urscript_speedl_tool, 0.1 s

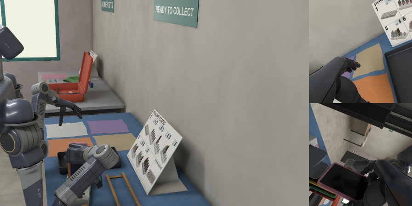R -286 604 1272, -12 34 93, -99 0 -12, 45, tips 17 7 125, 16 88 125, 6 45 63, -10 43 56, -22 42 50. L -426 618 1738, 14 99 11, -78 17 -60, 96, tips 15 12 123, 21 -106 124, 4 -106 125, -13 -107 122, -28 -104 102. Base. Camera 820, 1 28 96, 100 -4 0

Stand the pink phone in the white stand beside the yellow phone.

speedl(in_tool([0.014, 0.041, 0.028, 0.01, -0.03, -0.02]), a=5) # right
rq_move(176) # right
set_thumb([0.000, 0.000, 0.000]) # right
set_index([0.000, 0.000, 0.000]) # right
set_middle([0.000, 0.000, 0.000]) # right
set_ring([0.000, 0.000, 0.000]) # right
set_little([0.000, 0.000, 0.000]) # right
speedl(in_tool([0.000, 0.000, 0.000, 0.00, 0.00, 0.00]), a=5) # left
rq_move(0) # left
set_thumb([0.000, 0.000, 0.000]) # left
set_index([0.000, 0.000, 0.000]) # left
set_middle([0.000, 0.000, 0.000]) # left
set_ring([0.000, 0.000, 0.000]) # left
set_little([0.000, 0.000, 0.000]) # left
set_base([0.000, 0.000, 0.00])
